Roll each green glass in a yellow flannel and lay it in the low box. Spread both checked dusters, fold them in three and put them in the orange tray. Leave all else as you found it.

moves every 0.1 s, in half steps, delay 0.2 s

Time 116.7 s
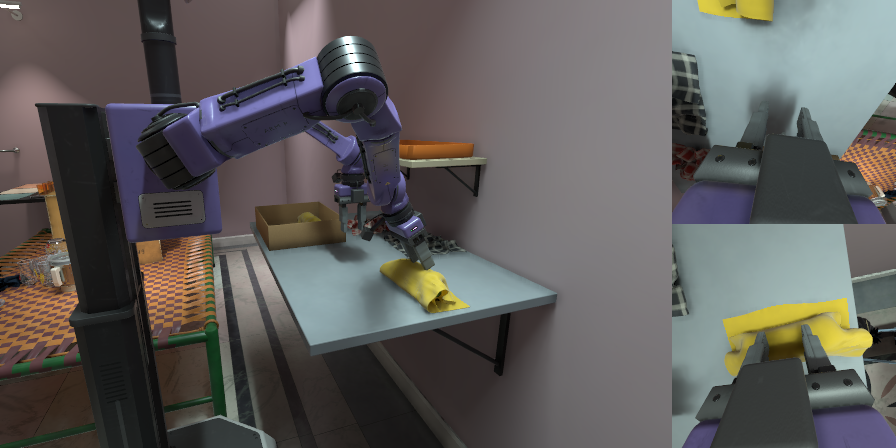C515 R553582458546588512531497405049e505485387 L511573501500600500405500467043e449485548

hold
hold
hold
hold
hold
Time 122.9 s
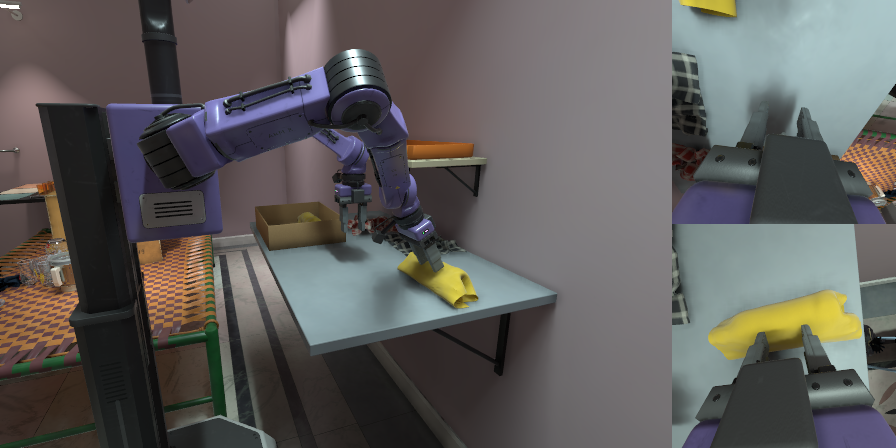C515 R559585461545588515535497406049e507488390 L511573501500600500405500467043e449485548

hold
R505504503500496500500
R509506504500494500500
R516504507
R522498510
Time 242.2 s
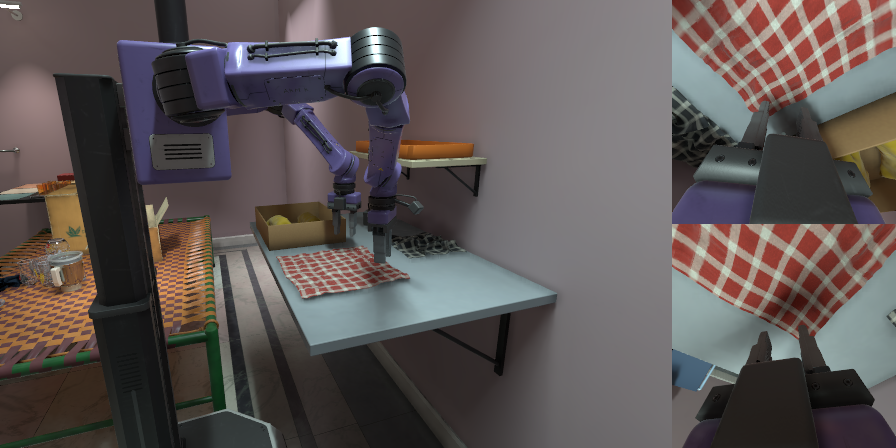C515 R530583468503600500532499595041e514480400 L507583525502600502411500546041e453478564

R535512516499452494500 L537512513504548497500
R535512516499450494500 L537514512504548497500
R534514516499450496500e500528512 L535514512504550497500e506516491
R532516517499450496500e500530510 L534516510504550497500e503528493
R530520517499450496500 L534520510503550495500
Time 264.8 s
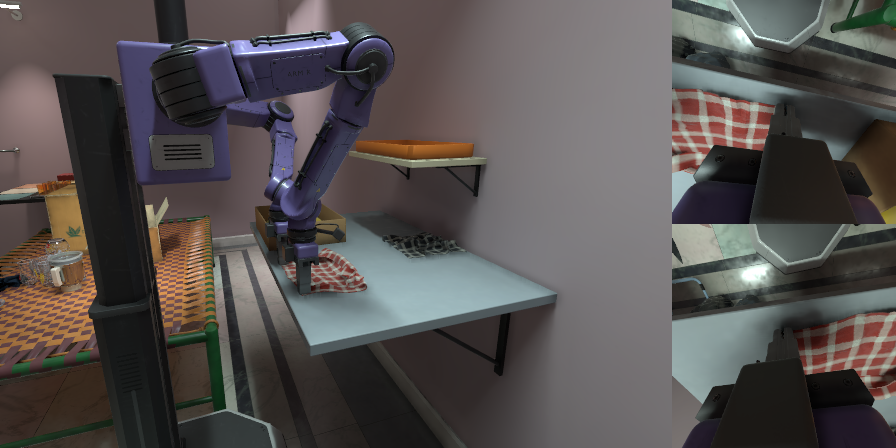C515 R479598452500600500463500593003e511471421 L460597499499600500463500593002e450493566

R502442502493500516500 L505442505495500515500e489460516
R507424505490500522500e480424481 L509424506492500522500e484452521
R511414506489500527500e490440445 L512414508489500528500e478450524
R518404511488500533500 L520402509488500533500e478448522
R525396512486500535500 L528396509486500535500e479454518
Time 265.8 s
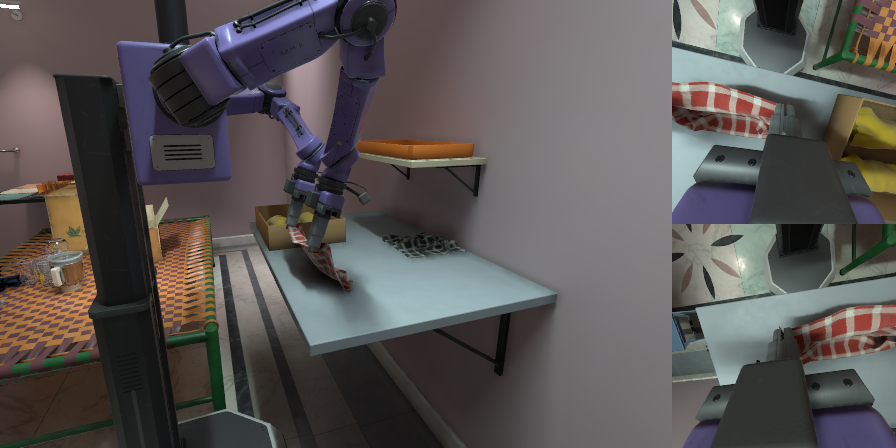C515 R487564455465593487463499593003e508455402 L467564503465593486463500593002e444475572

R539388515486500533500 L539388515486500533500
R539388515486500533500 L539390515488500533500
R539392513486500533500 L539392515487500531500
R537398513485500531500 L535398516487500531500
R535404512487500529500 L533404514489502530500
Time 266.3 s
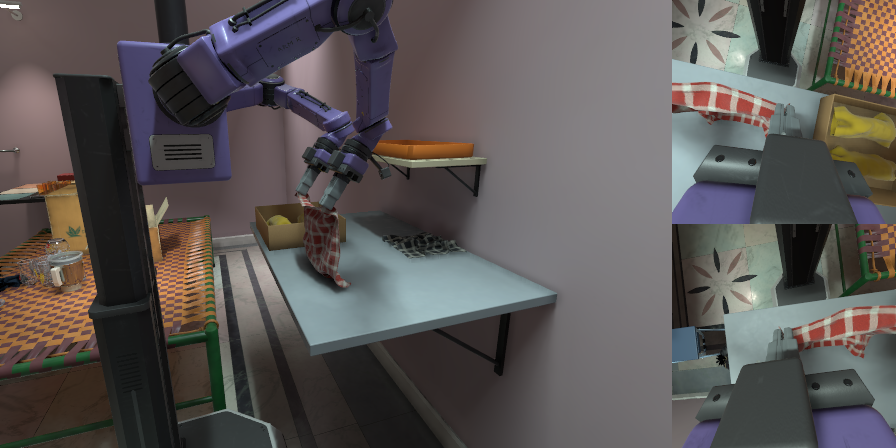C515 R494541458445581479463499593003e507452401 L475541506445581477462500593002e445468570

R530412511489498527500 L531412513491502528500
R528420509490498524500 L527422511493502526500
R523436506491498520500 L522436508493500520500
R517454505492500514500 L516454507495500515500
R511474502494500509500 L509472504
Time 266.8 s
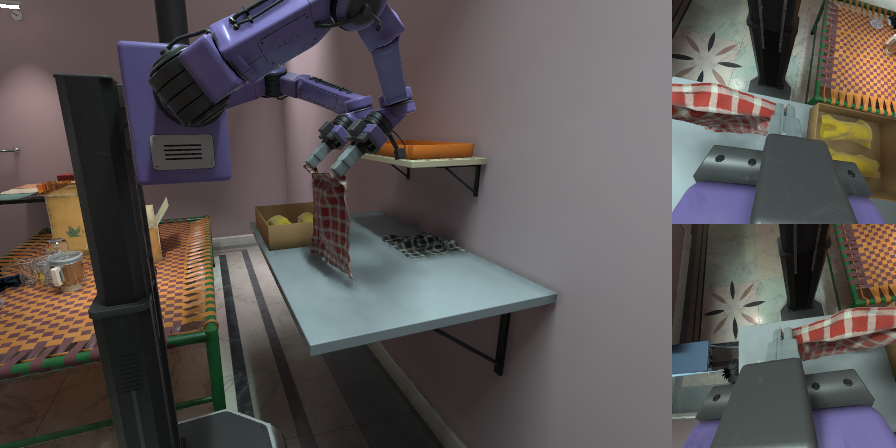C515 R500523461431568473463499593003e506449407 L481524508431567472463500593002e449462563

hold
hold
hold
hold
hold
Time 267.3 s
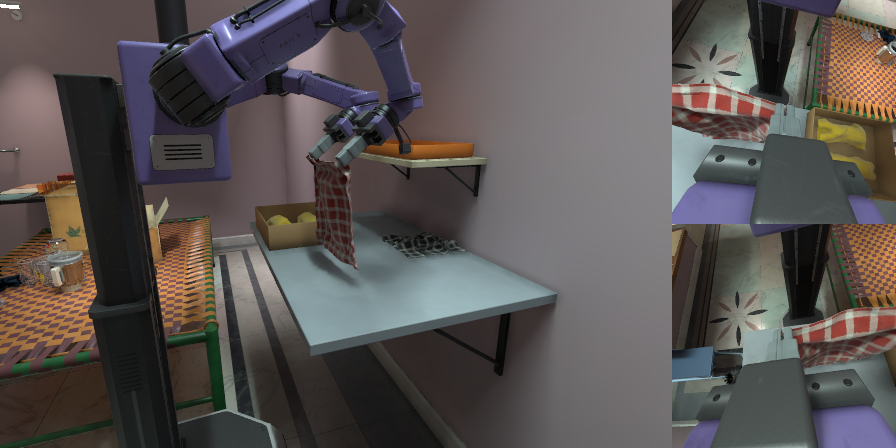C515 R502520461429564472463500593003e505449409 L482520509429564472463500593002e450461562

hold
hold
hold
hold
hold
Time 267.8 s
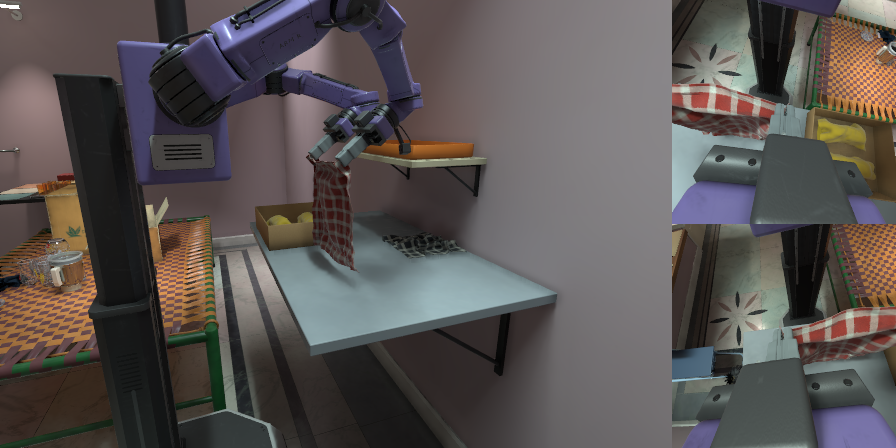C515 R502520461429564472463500593003e505449409 L482520509429564472463500593002e450461562

hold
hold
hold
hold
hold
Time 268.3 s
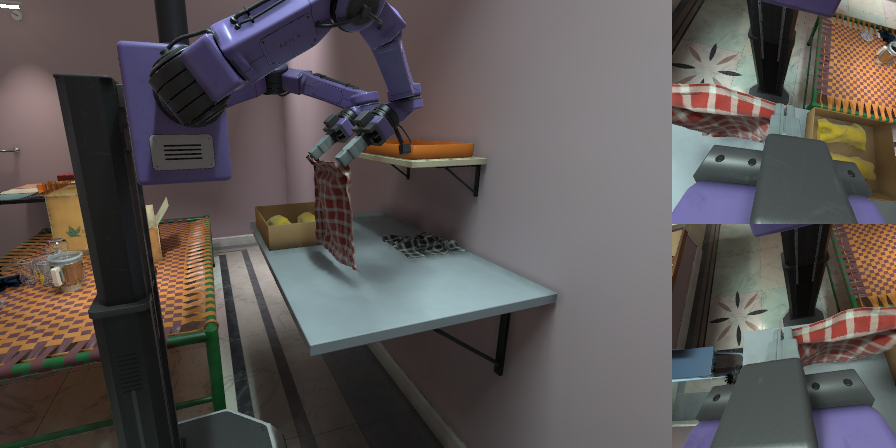C515 R502520461429564472463500593003e505449409 L482520509429564472463500593002e450461562

hold
hold
R498510500 L500510500
R498522500 L500522500
R498538500 L500538500
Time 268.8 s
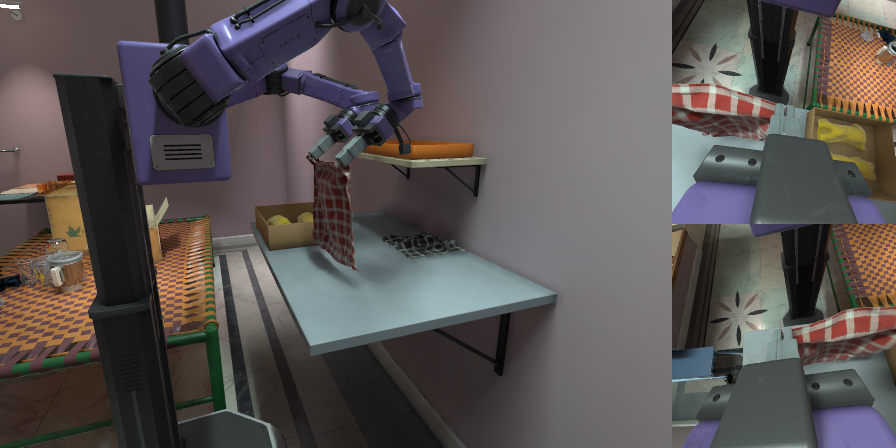C515 R502520461429564472463500593003e505449409 L482520509429564472463500593002e450461562

R500546498 L498548500
R495550497 L493550497e504534509
R486550492 L485550495
R476548490 L476546490
R465546488 L467546486
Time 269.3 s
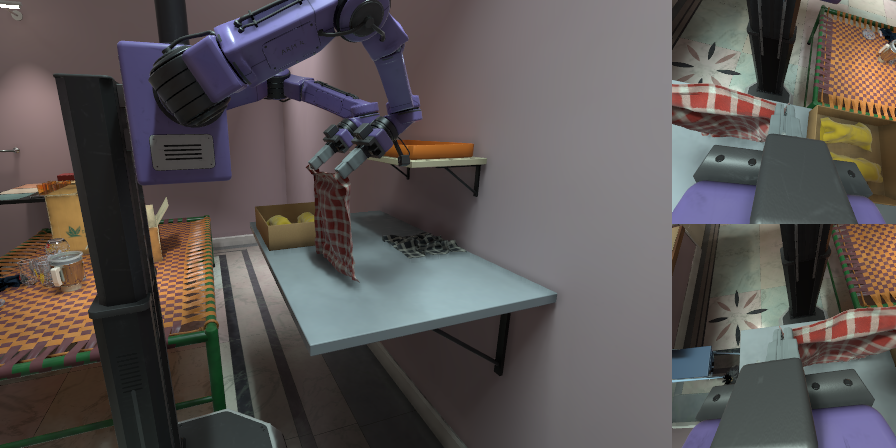C515 R501529461429564471463500593003e508454410 L482529509429564472463500593002e451467563

R459548485 L460548483
R454550482 L454550482
R454552480 L452552482
R454552480 L452552480
R452552480 L452552480
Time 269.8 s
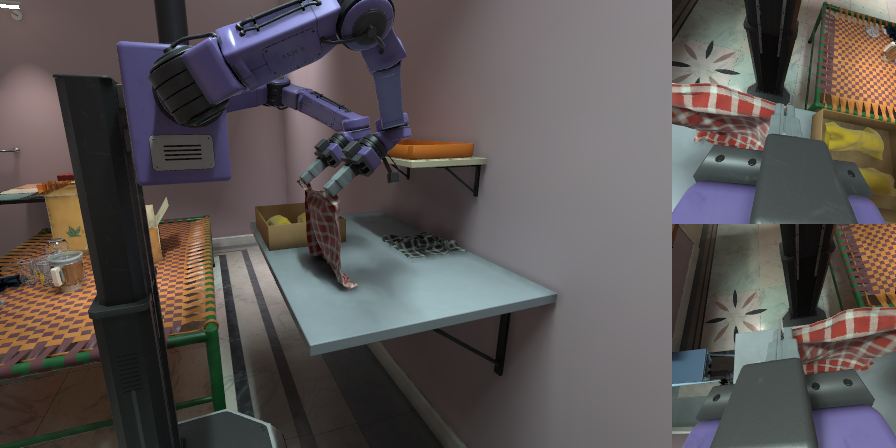C515 R494538458429564471463500593003e509456408 L475538506429564472463500593002e450471565

R452552480 L452552480
R454550482 L454550482
R458548483 L458548483
R463546485 L463546485
R467542486 L467542486
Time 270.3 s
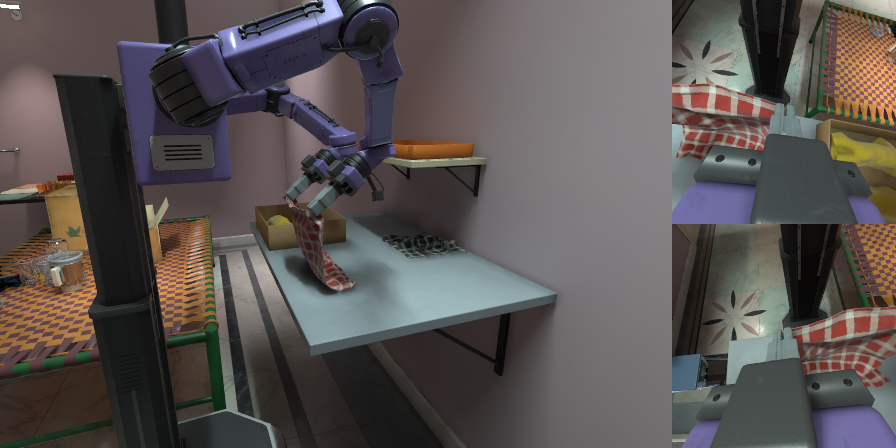C515 R483550454429564471463500593003e511461406 L464550501429564472463500593002e449477568

R472534489 L472536489
R480526491 L480526491
R487514494 L487516496
hold
R498502500
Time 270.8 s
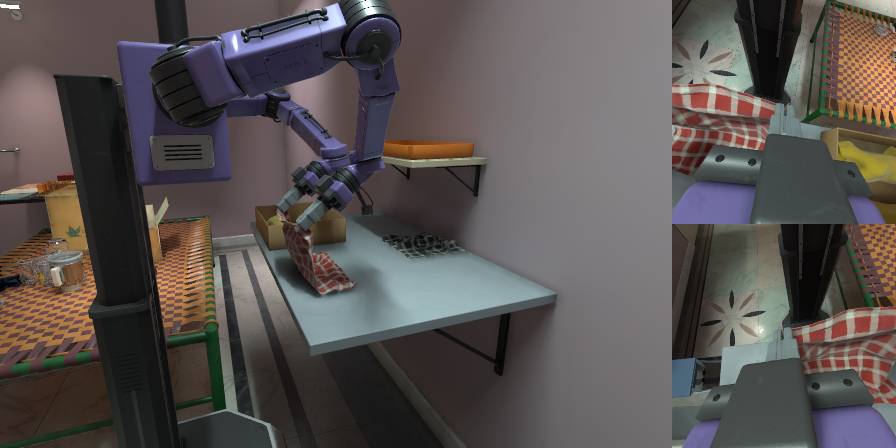C515 R478556452429564471463500593003e512464406 L459556499429564472463500593002e448480569

hold
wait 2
R509496502 L509496502
R518494507 L518494507e500504500
R533494512 L533492512
R542498517 L542498517
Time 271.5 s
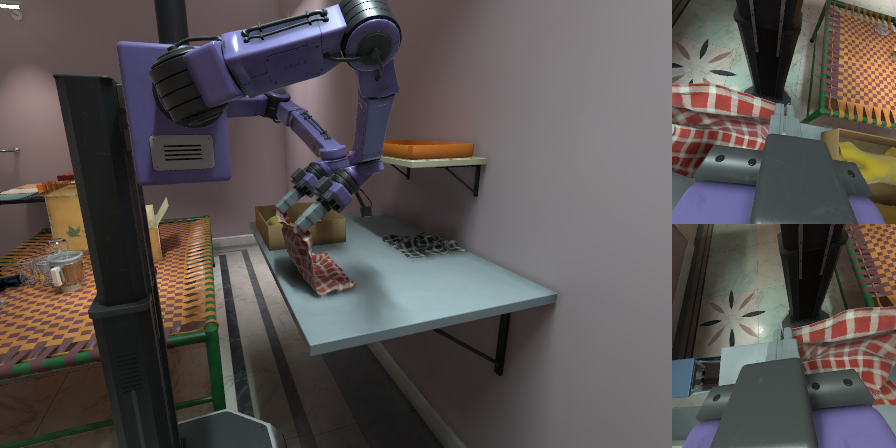C515 R479557452429564472463500593003e512464406 L460557500429564472463500593002e448480569

R548510520498500502500 L548510520498500502500
R550526519 L550526519499500504500
R551542521499500504500 L550544519497500507500
R551554521499500504500 L550556519
R551558521497500505500 L550558519497500505500
